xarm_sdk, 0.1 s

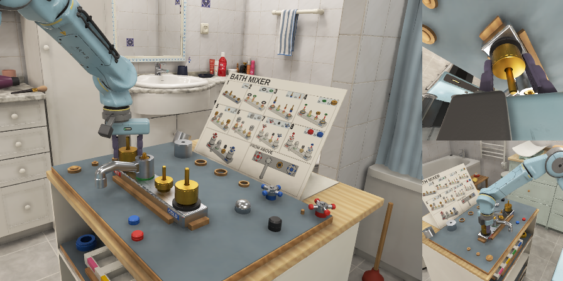R 547 196 885, 0 0 -100, 87 -49 0, 46. Base. Camera 188 -541 1179, 64 70 -30, 75 -66 4
arm.set_servo_cartesian([546.7, 195.8, 884.5, -180.0, -0.2, 60.5])
arm.set_gripper_position(543)
base.move(0.0, 0.0, 0.0)

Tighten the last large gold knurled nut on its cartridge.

arm.set_servo_cartesian([554.3, 202.7, 884.5, -179.9, 0.2, 33.0])
arm.set_gripper_position(432)
base.move(0.1, 0.0, 0.0)
